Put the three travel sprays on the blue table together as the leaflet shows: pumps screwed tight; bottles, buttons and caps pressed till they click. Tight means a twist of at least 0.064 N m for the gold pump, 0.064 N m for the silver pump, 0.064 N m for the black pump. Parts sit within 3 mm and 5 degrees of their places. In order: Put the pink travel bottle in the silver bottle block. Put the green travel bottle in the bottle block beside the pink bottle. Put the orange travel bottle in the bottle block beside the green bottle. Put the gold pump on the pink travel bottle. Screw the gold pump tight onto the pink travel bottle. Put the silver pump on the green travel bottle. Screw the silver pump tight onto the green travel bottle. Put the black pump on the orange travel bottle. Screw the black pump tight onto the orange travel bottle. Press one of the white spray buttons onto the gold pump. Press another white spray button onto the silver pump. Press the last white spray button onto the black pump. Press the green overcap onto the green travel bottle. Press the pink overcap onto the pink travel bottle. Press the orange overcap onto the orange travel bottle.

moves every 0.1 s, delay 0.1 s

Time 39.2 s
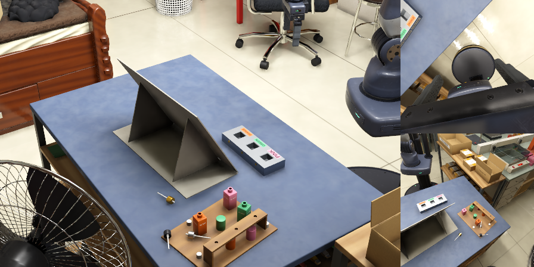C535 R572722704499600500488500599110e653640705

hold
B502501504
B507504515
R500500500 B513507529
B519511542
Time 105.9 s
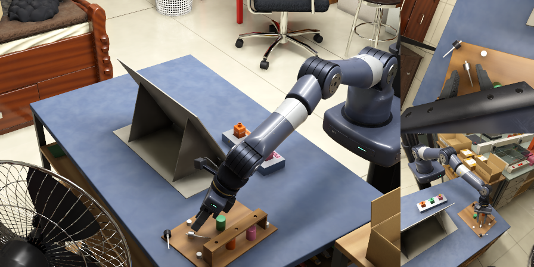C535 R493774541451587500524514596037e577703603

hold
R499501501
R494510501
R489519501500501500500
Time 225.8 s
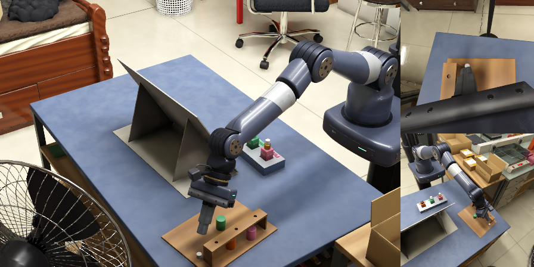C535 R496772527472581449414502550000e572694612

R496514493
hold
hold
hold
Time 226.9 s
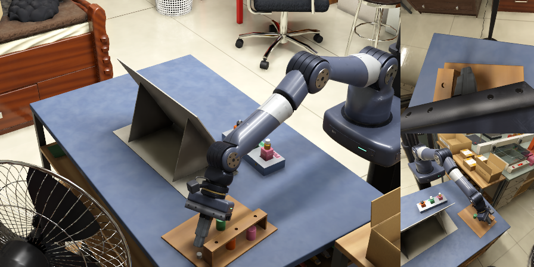C535 R494777524470579446413500549000e570701609

R497503493
R493508486
R494512487
R496511493
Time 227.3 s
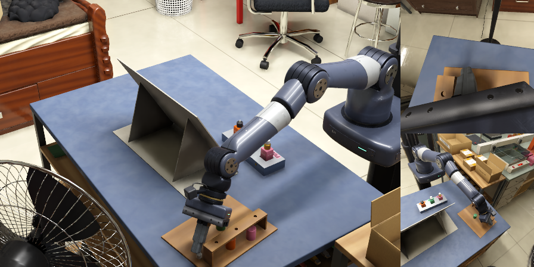C535 R492779520470579446413500549000e569708608

R499507500
R502503506
R504500510
R505500511
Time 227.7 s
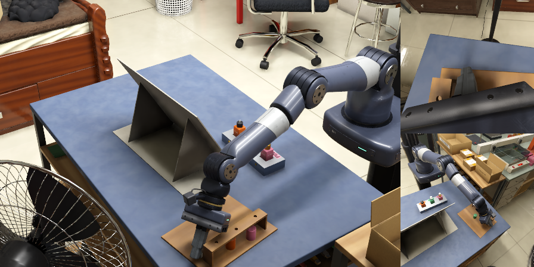C535 R492782520470579446413500549000e569712607

R505499511
R505499510
R505499510
R505500511
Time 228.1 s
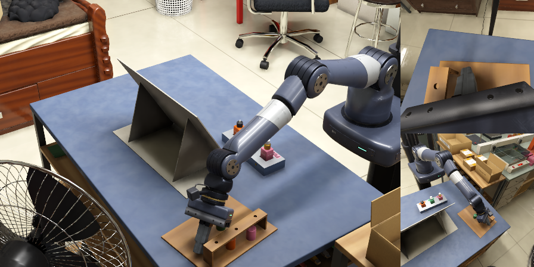C535 R494782524470579446413500549000e569705609

R505500511
R505500510
R502498506
R500495502500500500530
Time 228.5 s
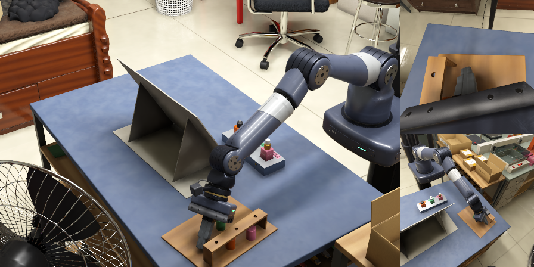C535 R496782528470579446413500549000e570700611

R501491502501498500500
R504486506503496499500
R505487509504495498500
R505491510505493498500
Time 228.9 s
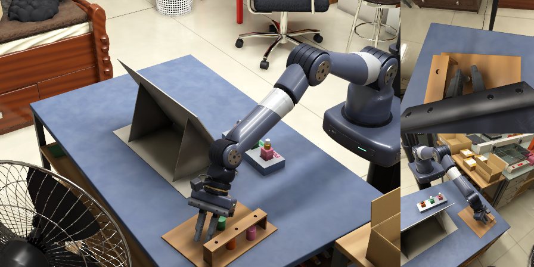C535 R497778530473581447411500545024e571697612

R505492510506492498500
R506492510506493497500
R506493510505493497500
R505494508504494498500
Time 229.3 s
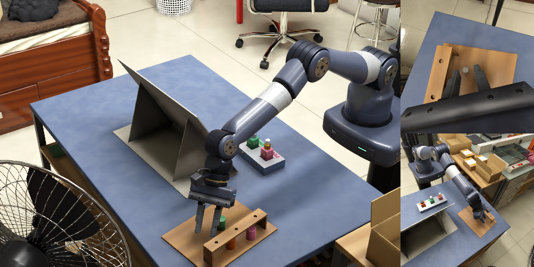C535 R500775534482586452406500535030e570695613

R503496505
R502498502501499500500
hold
R500499501
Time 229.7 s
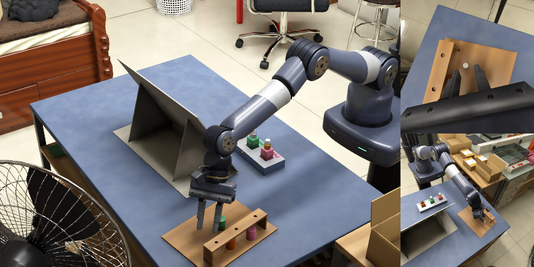C535 R501774536485587454405500531030e570694614

R500500501500499500500
R500501500499495500500
R500502498498491500500
R500504497497488500500
